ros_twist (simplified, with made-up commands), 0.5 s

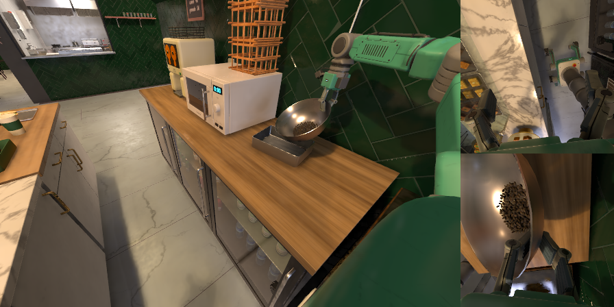R 426 -759 1168, 0 6 -100, -44 -89 -5, 3. L 456 276 1216, 0 0 -100, 0 -100 0, 116. Base. Head -36 36. Camera 114 -55 1429, 65 -47 -59, -59 -81 0

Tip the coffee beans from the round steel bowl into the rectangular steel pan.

right_twist: {linear: {x: 0.002, y: -0.082, z: 0.006}, angular: {x: -0.09, y: 0.03, z: -0.07}}
right_gripper: {position: 0.000}
left_twist: {linear: {x: 0.000, y: 0.000, z: 0.000}, angular: {x: 0.00, y: 0.00, z: 0.00}}
left_gripper: {position: 0.116}
cmd_vel: {linear: {x: 0.000, y: 0.000}, angular: {z: 0.000}}
head: {pan: 0.00, tilt: 0.00}
